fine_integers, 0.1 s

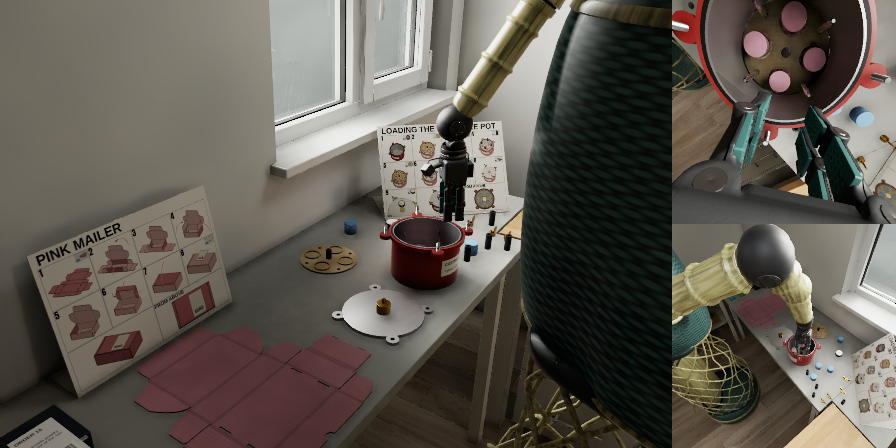R 661 -244 176, -2 -5 -100, 87 -50 0, 41. Base. Camera -343 756 810, 76 -49 -44, -54 -84 0
66099,-24439,17641,26935,15579,-675,4065,0,0,0

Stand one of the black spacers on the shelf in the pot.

67337,-29351,18005,27975,13823,-529,4367,2,0,3
